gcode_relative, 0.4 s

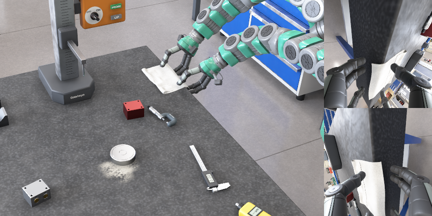R 697 -550 -3, 63 32 -71, -63 -32 -71, 56, tips 0 -37 146, 12 36 147, -12 36 147. L 635 -431 -4, 74 6 -67, 59 42 69, 56, tips 0 37 145, 12 -36 147, -12 -36 147. Camera 776 1209 1115, -3 -80 -60, -100 1 4

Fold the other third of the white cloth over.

T1 G91 G1 X9.9 Y4.9 Z-0.9 A0.0 B0.0 C0.0 S55.5
T2 G91 G1 X10.2 Y5.5 Z-0.2 A0.3 B-0.3 C0.1 S56.6
